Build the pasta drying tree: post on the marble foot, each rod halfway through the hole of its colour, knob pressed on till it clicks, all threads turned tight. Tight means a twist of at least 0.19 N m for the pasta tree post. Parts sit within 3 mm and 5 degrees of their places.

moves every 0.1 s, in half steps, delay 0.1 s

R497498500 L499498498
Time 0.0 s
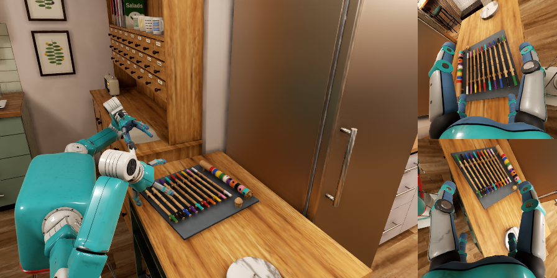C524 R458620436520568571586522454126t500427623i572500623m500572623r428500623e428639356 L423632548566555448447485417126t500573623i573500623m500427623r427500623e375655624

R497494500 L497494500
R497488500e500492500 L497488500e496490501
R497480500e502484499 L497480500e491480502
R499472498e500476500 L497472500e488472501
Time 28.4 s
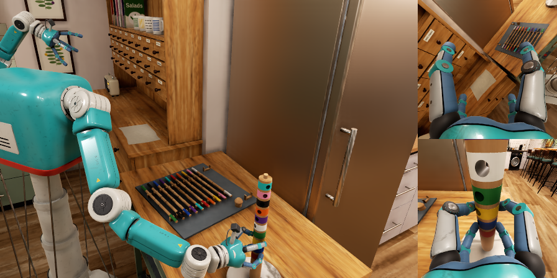C524 R538660413584521550523569432046t500470622i528500622m500529623r470500623e431626416 L345541589583555510521485403126t500573623i573500623m500427623r427500623e249560599

Ri460501475m496458470r544501468
Ri460501476m496458470
Ri460501476m496458470
R500498500i460501476m496458470
R500502500i460501476m496458470
R500504500i460501476m496458470r544501468
R500504500i460501476m496458469r544501469
R497504500500502500500i460501476m496458470r544501469
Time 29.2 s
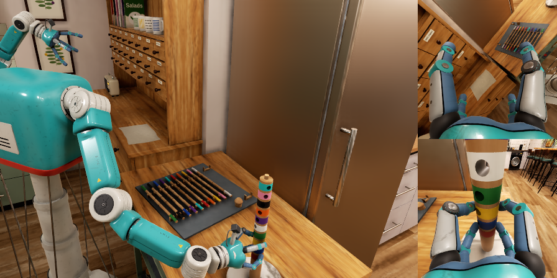C524 R538661413584521550524569432046t500470622i529500623m500529622r470500623e432626416 L345541589583555510521485403126t500573623i573500623m500427623r427500623e249560599

Ri460501476m496458470r544501469
R497506500500510503500i460501476m496458470r544501469
R497506502500522503500i460501476m496458470r544501469
R497506502500530500500i461501476m496458470r544501469
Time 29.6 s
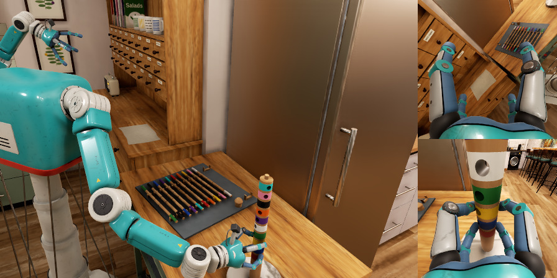C524 R538661413586522545519569430046t500470622i529500623m500529623r470500623e428628417 L345541589583554510521485403126t500573623i573500623m500427623r427500623e248560599

R497508502500532500500i461501476m496458470r544501469
R497506502501532502500i461501476m496458470r544501469
R497506502501528502500i461501476m496458470r544501469
R497506502501520502500i461501476m496458470r544501469
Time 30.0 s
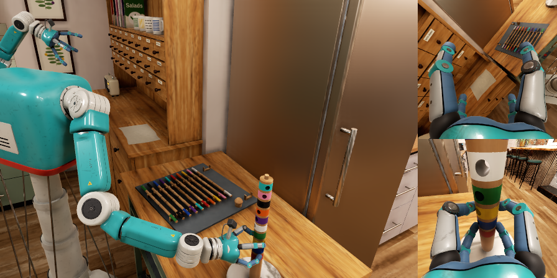C524 R538661413595521525503569428046t500470622i529500623m500529623r470500623e419632419 L344541589583555510521485403126t500573623i573500623m500427623r427500623e248560599

R497506500501510502500i461501476m496458470r544501469
R497506500i461501476m496458470r544501469
Ri461501476m495458469r544501469
Ri461501476m495458469r544501469
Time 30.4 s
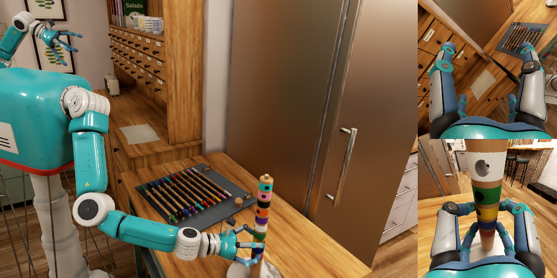C524 R538661413596521518499569428046t500470622i529500623m500529622r470500623e418632419 L345541589583555510521485403126t500573623i573500623m500427623r427500623e248560599

R497508500t500517494i476501490m498473487r528501487
Rt500502500i497500500m500497500r503500500
Rt500499500i501500500m500501500r499500500
Rt500498500i502500500m500503500r497500500
Rt500498500i502500500m500504500r496500500
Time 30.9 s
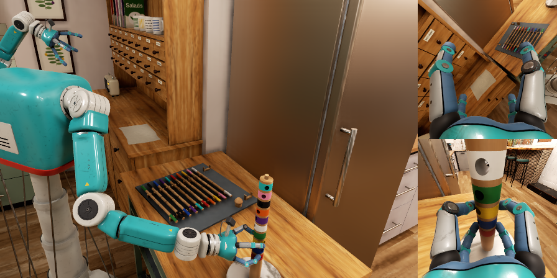C524 R537662413596521518499569428050t500467623i531500623m500530623r469500623e418633419 L344541589583554510521485403126t500573623i573500623m500427623r427500623e248560599

Rt500494500i508500500m500508500r492500500
Rt500490500i511500500m500512500r490500500
Rm500509500r492500500
Rt500497500i505500500m500505500r496500500
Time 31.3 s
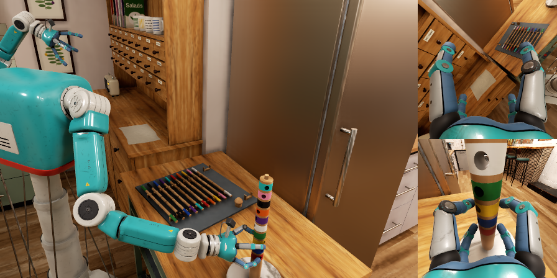C524 R537663413596522518498570428062t500462623i537500623m500537623r462500623e418633419 L345541589583555510521485403126t500573623i573500623m500427623r427500623e249560599

hold
hold
hold
R492494499t500503500i497500500m500497500r503500500
R482492496t500504500i493500499m500493500r507500499
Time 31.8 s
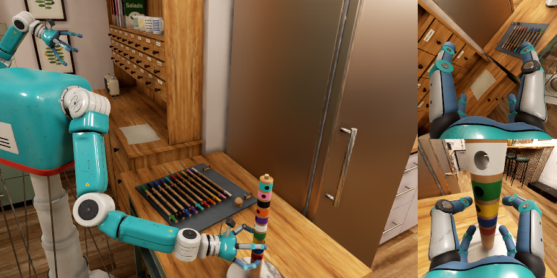C524 R537663413596522518498570428070t500458623i542500623m500542623r458500623e418633419 L345541589583555510521485403126t500573623i573500623m500427623r427500623e249560599

R464488492500496503500t500516497i477500494m500477495r523500494
R452484489498490507500t500504500i494500499m500495499r506500499
R444474484495480514500t500499501i503500501m500503501r496500501
R444464482491470522500
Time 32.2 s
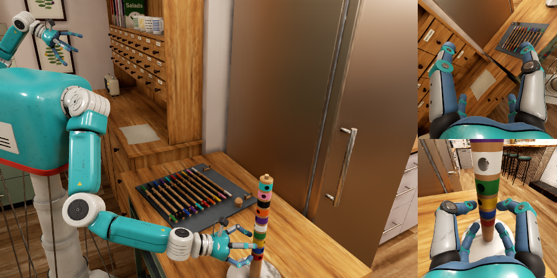C524 R530660412595524521499569428045t500469622i528500621m500528621r473500620e411630414 L345541589583555510521485403126t500573623i573500623m500427623r427500623e249560599

R451456481486458528500t500496501
R459450485482450533500
R473446490479446535500r499500500
R485442494475446533500e559410459
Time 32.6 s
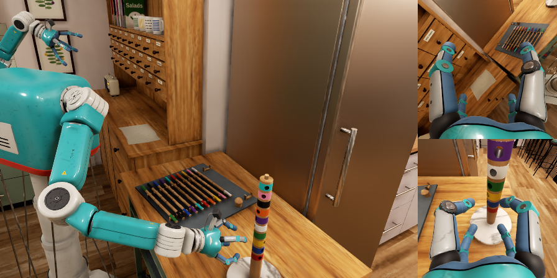C524 R518651408574548546509561421061t500463623i537500623m500537623r462500623e411605394 L345541589583554510521485403126t500573623i573500623m500427623r427500623e249560599

R492440496471446531500e570436480
R498440497469446528500e576454496
R502438499465446523500e582460504
R504438502463446520500e580460510
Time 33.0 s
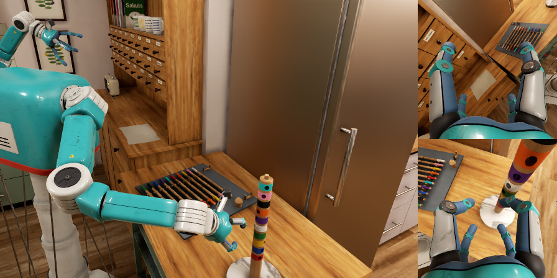C524 R516640407544571556527549417061t500463623i537500623m500537623r462500623e422595392 L345541589583554510521485403126t500573623i573500623m500427623r427500623e248560599

R504438502460446517500e579462516
R506436501458446514500e573462521
R506434501457446509500e559446516
R506432501458446507500e550436513
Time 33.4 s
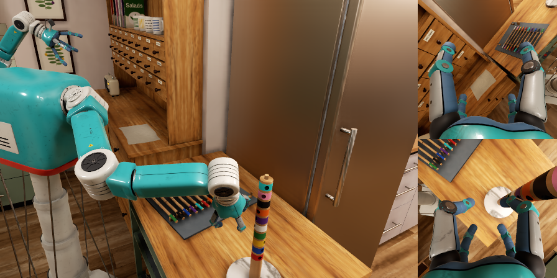C524 R517626407510591540559527424061t500463623i537500623m500537623r462500623e442583396 L345541589583555510521485403126t500573623i573500623m500427623r427500623e248560599

R506424501458448501500e542446513
R510416503460450497500e535446514
R520410507466456498500e537436520
R534410512473466497500e548450531
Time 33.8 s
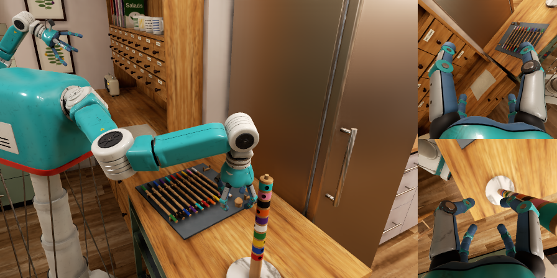C524 R519609406499599512584507446061t500463623i537500623m500537623r462500623e450570399 L345541589583555510521485403126t500573623i573500623m500427623r427500623e248560599

R553418518483478498500e559454549
R568432524490488497500e569450563
R572454526e570460575
R563474525e560470575
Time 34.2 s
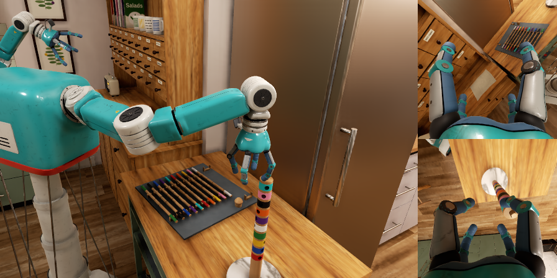C524 R531593410500600500591501459061t500463623i537500623m500537623r462500623e464560412 L345541589583555510521485403126t500573623i573500623m500427623r427500623e248560599

R544488515
R523496508
R508500501
hold
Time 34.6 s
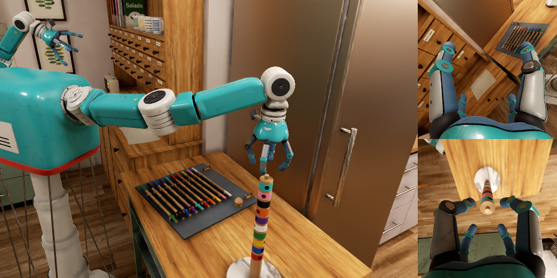C524 R539590414500600500591500459061t500463623i537500623m500537623r462500623e470557421 L345541589583555510521485403126t500573623i573500623m500427623r427500623e248560599

hold
hold
hold
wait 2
R500508497
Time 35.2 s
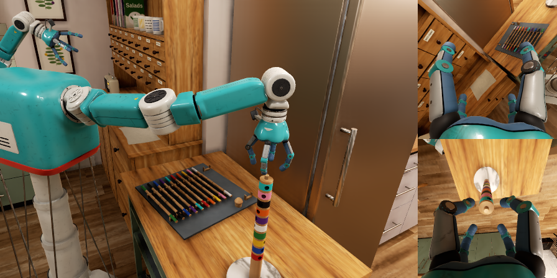C524 R539591413500600500591500459061t500463623i537500623m500537623r462500623e470557420 L345541589583555510521485403126t500573623i573500623m500427623r427500623e248560599

R501520494
R500534493
R500546490
R498552491
